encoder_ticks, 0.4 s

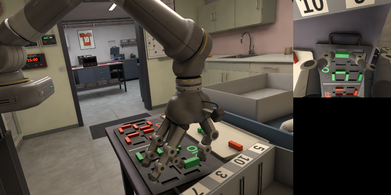R joints 15 56 -29 83 14 59 101, 573 -362 61, -3 0 -100, -99 -16 3, 40, tips 0 -33 176, 30 116 164, 0 31 178, -30 110 168. Torso joints 842. Camera 398 -765 337, 19 95 -24, 97 -22 -11
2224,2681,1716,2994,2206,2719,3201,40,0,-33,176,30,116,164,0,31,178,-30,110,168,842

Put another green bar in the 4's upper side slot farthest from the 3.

2222,2689,1714,2992,2209,2712,3208,25,0,-30,175,30,116,164,0,26,177,-30,110,168,842
